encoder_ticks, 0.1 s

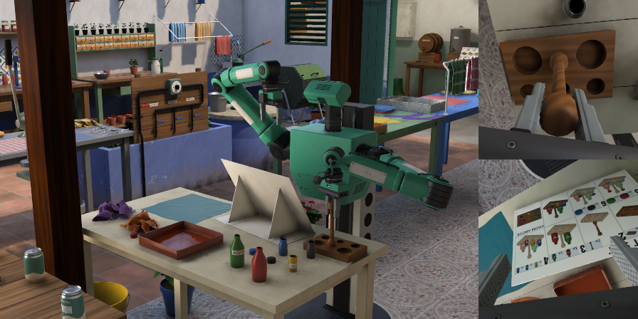R joints 154 39 -98 113 -29 100 -86, 303 -134 442, -4 0 -100, 30 96 -1, 110. L joints 85 61 -68 129 100 -106 -126, 426 266 159, -1 0 -100, -26 -97 0, 30. Torso joints 517. Base. Camera 2233 1485 887, -71 -66 -24, -68 73 -1
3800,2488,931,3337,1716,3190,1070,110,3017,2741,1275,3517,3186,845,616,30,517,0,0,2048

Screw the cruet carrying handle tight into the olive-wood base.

3799,2487,930,3335,1716,3191,1069,110,3004,2739,1279,3514,3177,846,488,21,517,0,0,2048
